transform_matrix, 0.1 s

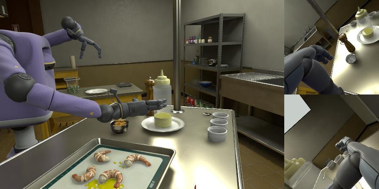R 621 -443 163, 74 67 -1, 67 -74 0, 83, tips 17 -31 90, 26 113 92, 7 113 92. L 411 -53 349, 0 0 -100, -100 0 0, 83, tips 17 11 104, 26 -92 107, 7 -92 107. Camera 365 -1234 387, 27 94 -23, 96 -28 -4
right matrix: 0.002 0.672 0.740 0.621 0.007 -0.740 0.672 -0.443 1.000 0.004 -0.007 0.163; gripper: 0.083; thumb: 0.017 -0.031 0.090; index: 0.026 0.113 0.092; middle: 0.007 0.113 0.092
left matrix: 0.000 -1.000 -0.002 0.411 -1.000 0.000 0.002 -0.053 -0.002 0.002 -1.000 0.349; gripper: 0.083; thumb: 0.017 0.011 0.104; index: 0.026 -0.092 0.107; middle: 0.007 -0.092 0.107

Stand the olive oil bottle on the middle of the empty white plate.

done
